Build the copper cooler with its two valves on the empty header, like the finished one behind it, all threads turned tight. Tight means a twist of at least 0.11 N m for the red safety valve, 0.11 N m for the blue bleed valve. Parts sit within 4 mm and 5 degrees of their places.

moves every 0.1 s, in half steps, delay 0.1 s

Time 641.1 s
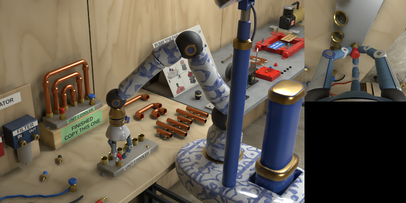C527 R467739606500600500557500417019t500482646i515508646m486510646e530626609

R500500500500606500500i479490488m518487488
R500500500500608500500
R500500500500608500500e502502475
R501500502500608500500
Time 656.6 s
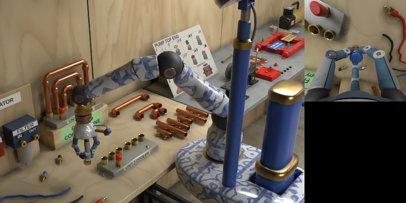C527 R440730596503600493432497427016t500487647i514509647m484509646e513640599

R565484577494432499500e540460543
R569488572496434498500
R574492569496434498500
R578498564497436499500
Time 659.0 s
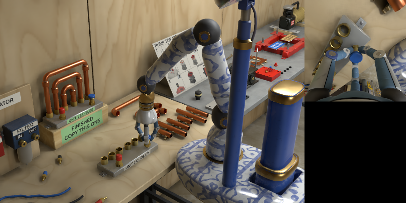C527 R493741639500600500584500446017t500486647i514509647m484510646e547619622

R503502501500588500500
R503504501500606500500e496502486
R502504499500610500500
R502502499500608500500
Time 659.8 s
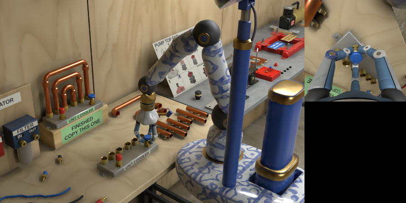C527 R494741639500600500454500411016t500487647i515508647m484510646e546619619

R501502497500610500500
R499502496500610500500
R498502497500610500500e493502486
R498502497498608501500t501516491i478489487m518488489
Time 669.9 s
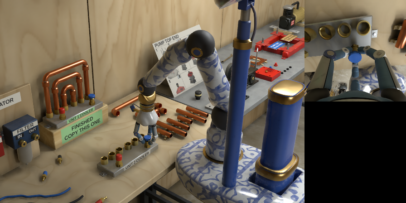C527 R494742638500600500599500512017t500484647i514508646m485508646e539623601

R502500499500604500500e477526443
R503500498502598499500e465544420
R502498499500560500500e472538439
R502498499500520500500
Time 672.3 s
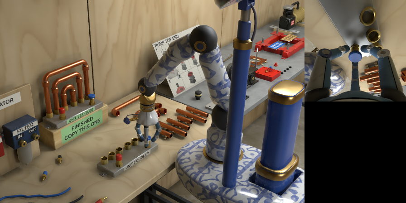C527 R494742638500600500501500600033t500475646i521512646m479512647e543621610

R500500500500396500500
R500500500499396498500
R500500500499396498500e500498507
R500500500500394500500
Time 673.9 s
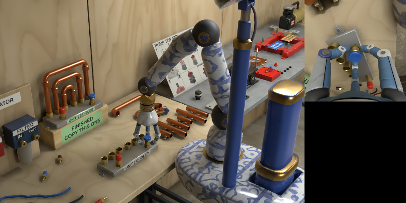C527 R494742638500600500507500400033t500475646i521512646m479512647e546619620

R500500500502396499500
R501498502502402499500
R502498499500440500500
hold
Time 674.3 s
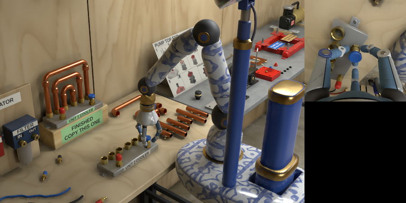C527 R494742638500600500576500434033t500475646i521512646m479512647e546619621

R500500500500498500500
hold
Rt500502500i499499500m503499500
R500500500500498500500t500504500i497498500m505498500
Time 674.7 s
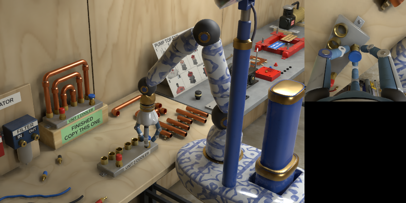C527 R494742638500600500581500442033t500475646i521512646m479512647e546619621

R498500501500494500500t500504500
R499500503500494500500t500504500i497498500m505497500
R501500502500494500500t500504500i496498500m504497500
R500498500500494500500t500504501m500499500
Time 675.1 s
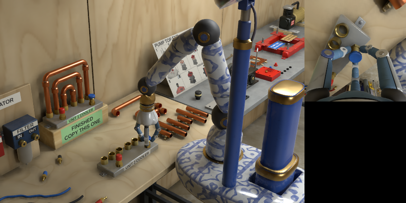C527 R494742638500600500583500445024t500480646i518510646m483510647e546619621

R500498500500502500500t500504500i496498500
R500500500500542500500t500499500i496498500
R500500500500584500500t500504498i496497498m508496497
R500500500500602500500t500510495i488494493m515491492
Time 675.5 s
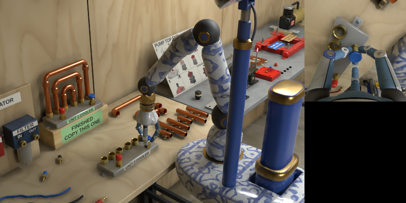C527 R494742638500600500570500429021t500482647i515508647m483510647e546619621

R500500500498604501500t500516492i482490488m522487487
R500500500498606501500t500516492i480491488
R500500500500606500500
R500500500500604500500m520487488e496500486
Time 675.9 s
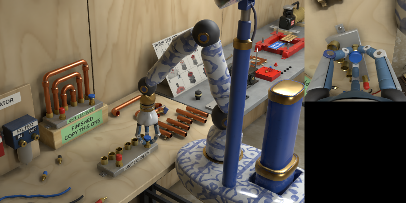C527 R494742638500600500496500400017t500484646i515506646m486510646e546619620

R500498500500604500500t500514493
R500498500500606500500m519486488
R498500501500608500500
R498500501498604501500
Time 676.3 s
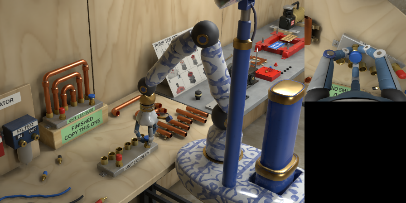C527 R494742638500600500425500434017t500484646i515506646m486510646e545620618

R498498501498606501500i479493489
R498498501500606500500
R498500501500604500500e496502483
R498500501501604502500
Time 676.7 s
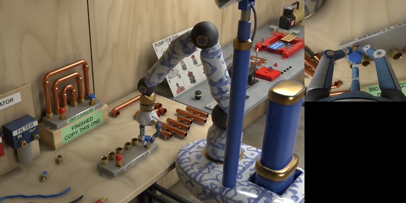C527 R494742638500600500400500509017t500484646i515506646m486509646e544620616

R499500503501606502500
R499500503500608500500
R499500503500604500500
R501500502500604500500
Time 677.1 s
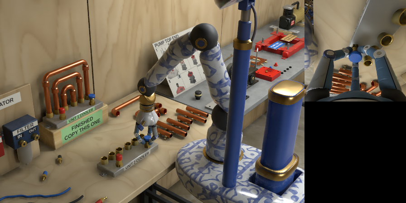C527 R494742638500600500439500579017t500484646i515506646m486509646e543620613

R501500502501606502500e493502478
R501500502501606502500
R501500502500606500500i479494489
R501500502500606500500e490508471
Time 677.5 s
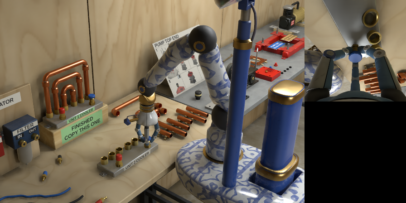C527 R494742638500600500514500599017t500484646i515507646m486509646e542621609

R501500502500606500500
R503500501500606500500
R503500501500608500500e487514458
R503500501501604502500
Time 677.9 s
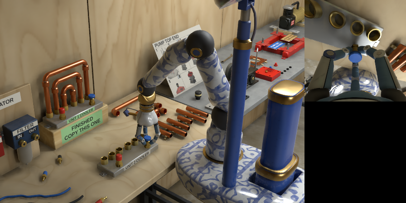C527 R493742638500600500582500557017t500484646i515507646m485509646e539623602

R503500501500604500500
R503500501500606500500
R503500501502606499500
R503500501500604500500
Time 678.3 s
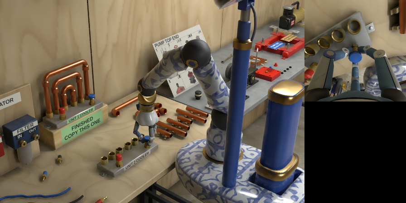C527 R493742638500600500598500478017t500484646i514507646m485508647e535627592

R502500499500598500500
R502500499500562500500
hold
hold
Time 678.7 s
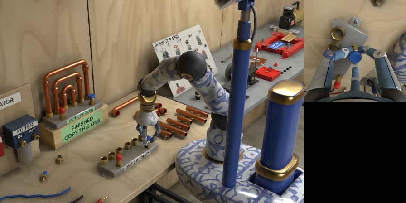C527 R493742638500600500570500429017t500484646i514507646m485508647e531634583

R502500499499502498500t501511495i485495493m516490491e493508490
R502500499499506498500t500504499i495499498m506496498e489514483
R502500499502506499500t500499500i501500500m499500500e490516480
R502500499500498500500t500499500i501501500m499501500e494510487
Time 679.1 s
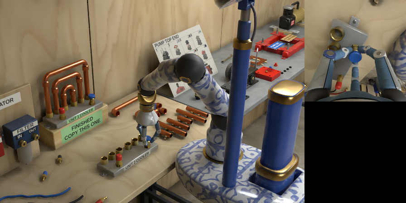C527 R493742638500600500568500427018t500483647i515507646m485509647e530635581

R502500499500460500500t500498499i501501499m498501499e505492511
R501500502500418500500t500498499i501502499
R501500502500400500500t500495500i505503500m495503500
R500500500500400500500t500494500i505504501e528460558
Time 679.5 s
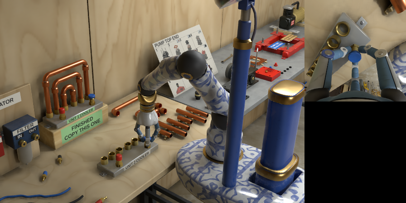C527 R494742638500600500592500460023t500480646i517508645m483510646e531633583

R498498501500398500500t500496500
R498498501500398500500t500499500m499501500
R500500500500400500500
R500500500500398500500
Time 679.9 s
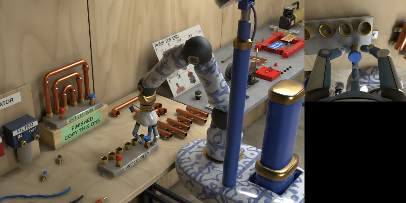C527 R494742638500600500593500537033t500475646i521512646m479512647e536626595

R500498500500398500500
R500498500500400500500
R500500500500400500500
R500500500500400500500
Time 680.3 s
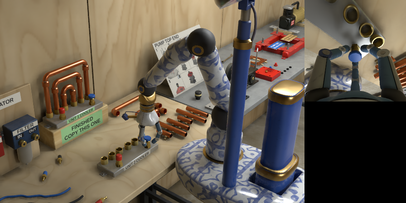C527 R494742638500600500540500592033t500476646i521512647m479512647e540622604

R500500500500398500500
R500498500500398500500
R500498500500400500500
R501500502500400500500
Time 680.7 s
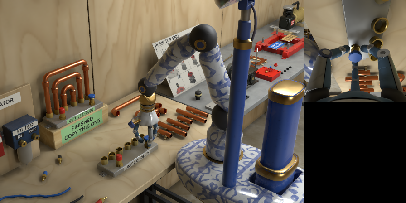C527 R494742638500600500463500593033t500476646i521512647m479512647e542620611

R501500502500398500500e501500509
R498500501500398500500
R499500498502400499500
R500500500502400499500
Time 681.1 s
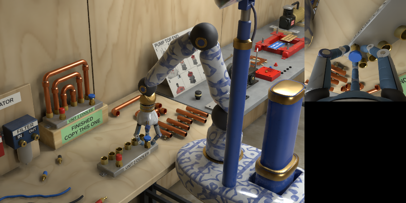C527 R494742638499600500408500540033t500476646i521512647m479512647e543620613

R500500500499398498500
R500498500499406498500
R500498500500442500500
hold
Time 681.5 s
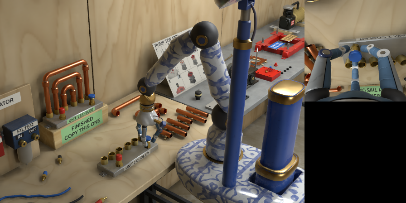C527 R494742638500600500405500470033t500476646i521512647m479512647e544620616

R500500500500498500500
hold
Rt500502500i498499500m503498500
R500500500500498500500t500504500i496498500m505497500
R500500500500494500500t500504500
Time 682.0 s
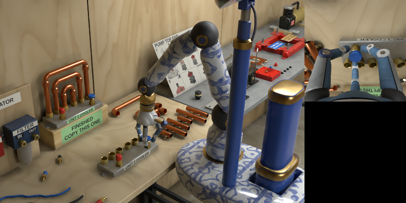C527 R494742638500600500406500467031t500477646i521511647m480511647e544620617

R500500500500494500500t500504500i496498500m505497500
R502500499500494500500t500504500i496498500m505497500
R502500499500494500500t500504500i496498500m505497500
R500500500500502500500t500504500i495498500m501500499
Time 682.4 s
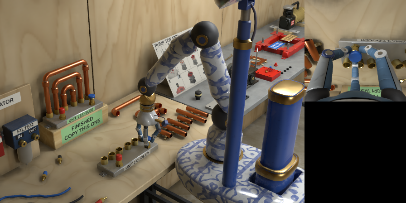C527 R494742638500600500407500462021t500482646i516509647m484509647e544620617

R500500500500542500500t500504498i494497497m507496496
R500500500500584500500t500511494i485491491m517490490
R500500500500602500500t500515491i479488486m522486486
R500500500500608500500t500517491i477488485m524486485e495502482
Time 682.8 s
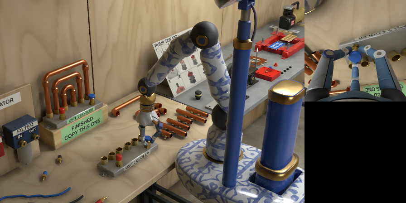C527 R494742638500600500400500503018t500483646i515508646m486508647e544620616

R500498500500608500500t500518490i475487483m525485483
R500498500500608500500t500519490i474487483m526485482
R500498500498606501500
R500498500501606502500
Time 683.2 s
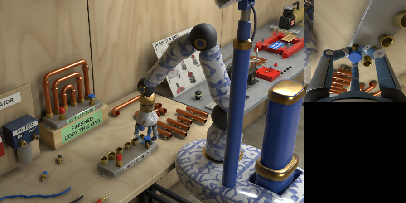C527 R494743638500600500435500576017t500484646i515508646m487508646e543620613

R500498500500606500500e494504476
R500498500500606500500
R500498500500606500500
R500498500501608502500
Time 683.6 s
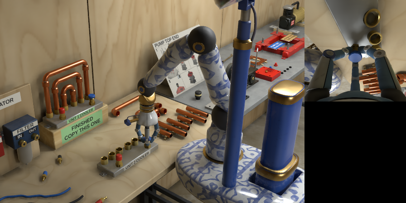C527 R494743638500600500512500599017t500484646i515507646m487508646e541621608

R500500500501606502500
R500498500500608500500e486512461
R500498500500606500500i474488482m525484482
R500500500501602502500
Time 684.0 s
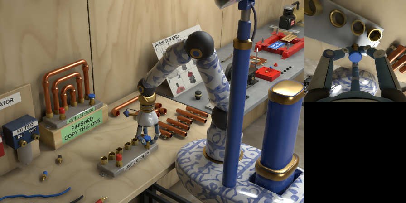C527 R494743638500600500581500559017t500484646i515508646m487508646e539623601

R500498500500578500500
R500498500500550500500
R500498500500540500500t500517491i476490485m522486485
R501498502500536500500t500513494i480492489m518488489
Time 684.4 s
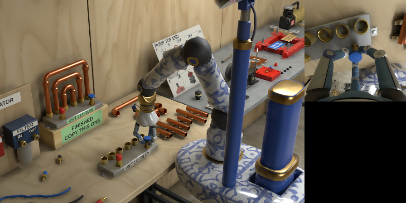C527 R494743638500600500600500509017t500484646i515508646m487508646e536626594

R501498502500536500500t500514493i479492488m519487488
R501498502500538500500t500516492i477490486m521485486
R501498502500538500500t500519489i474489483m523484483
R501498502500536500500t500520489i473489482m524483482
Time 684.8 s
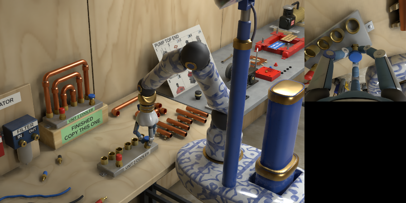C527 R494743638500600500598500480017t500483646i515507646m487509646e534628590

R501498502502538499500i472490482m523482483
R501498502502538499500
R501498502500538500500
R503498501500538500500i471492482m521480483
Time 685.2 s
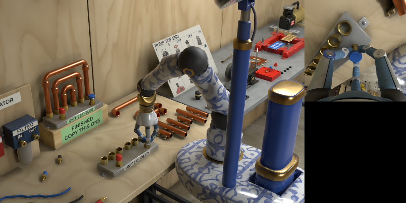C527 R493743638500600500588500453017t500484646i516505646m489510646e532631586

R503498501500538500500i470493482m520478483
R503498501500536500500
R504498502500522500500i469495482m518477483
R504498502500508500500
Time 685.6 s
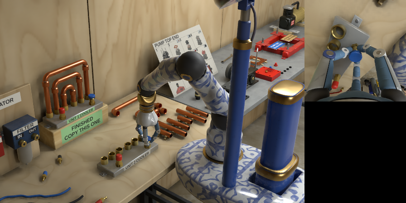C527 R493743638500600500573500432017t500484646i517503646m491512646e531634582

Rt501519489i468498481m516474483
hold
Rt501515492i474495486m515481487
Rt500505498i491499497m505493497
R503496501t500499500i501500500m500501500
R503494501t500499500i501501500m499501500
R501494502t500499500i501502500m498501500
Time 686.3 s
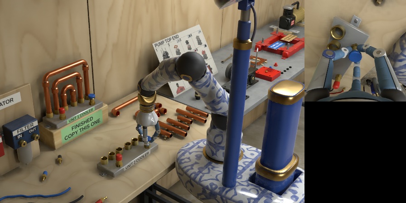C527 R493743638500600500572500431019t500482646i518503646m490512646e531634582

R501490502t500499499i502502499
R501484502t500495499i504504500m494502499e505502490
R501470502499496498500t500487499i508508500m486504499e505506482
R501458504498486497500t500481499i514512500m480506498e504504488
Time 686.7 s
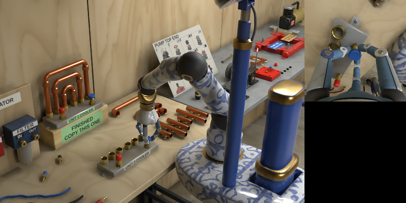C527 R494740638500600500572500431027t500478646i520505646m486515647e531634581

R497454514493464493500t500482500i513512500m480506499e499490520
R493460526486442490500t500492501i508508501m489503501e490478554
R493472540483422489500m496501501
R494486549482410490500t500502501m501499501e480478590
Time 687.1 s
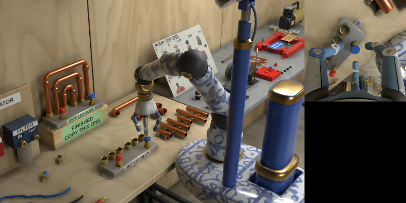C527 R493731641505600495588493453063t500459646i533518646m465520646e531632585

R493498552482406495500
R494506549481406500500
R497506540481406503500
R499500532480406506500
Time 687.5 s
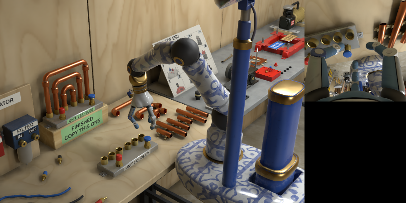C527 R492730652516598489597487522062t500461647i534519647m466520647e526629603

R501488521483408511500
R505476511487406516500
R510470501490408521500
R512470497493414522500
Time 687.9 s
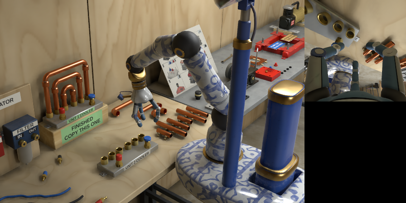C527 R492728657517598488557500582062t500461647i534519647m466520647e530626612

R509480496496448512500
hold
R499500498500498500500
R500500500
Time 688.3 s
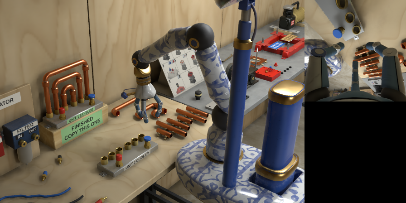C527 R494723656511599490519507598062t500461647i534519647m466520647e540621616

B500499500
B499492500
B498479500
B498468500
